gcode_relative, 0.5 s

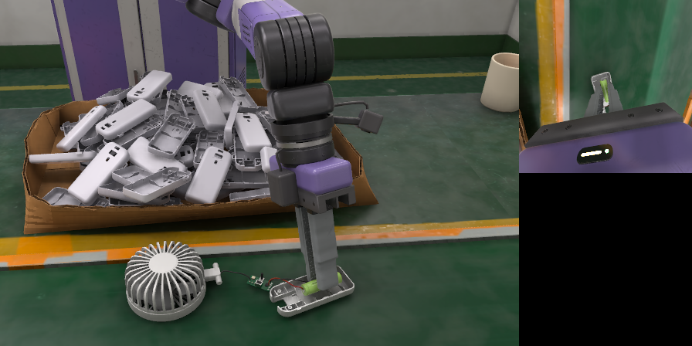R 585 538 26, 32 23 -92, 74 55 39, 13. Camera 1018 536 471, -81 -14 -57, -18 98 2

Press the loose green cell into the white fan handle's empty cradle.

G91 G1 X0.9 Y-0.1 Z-0.3 A0.5 B-0.1 C0.0 S27.6
